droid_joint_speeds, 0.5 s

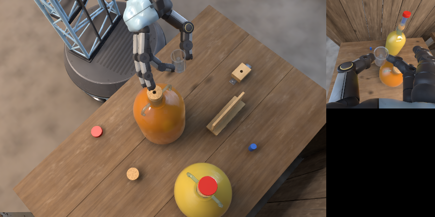R joints 77 26 52 140 15 -32 59, 614 -290 1100, 74 -30 -59, -39 -92 -1, 28, tips 0 -27 175, 30 95 176, 0 25 177, -30 95 176. Torso joints 570. Camera 801 -588 1758, -22 24 -94, 87 50 -7

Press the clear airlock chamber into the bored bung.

[0.30, 0.06, -0.02, -0.04, -0.37, 0.10, 0.11, 0.91, 0.000, 0.000, 0.000, 0.000, 0.000, 0.000, 0.000, 0.000, 0.000, 0.000, 0.000, 0.000, 0.000]
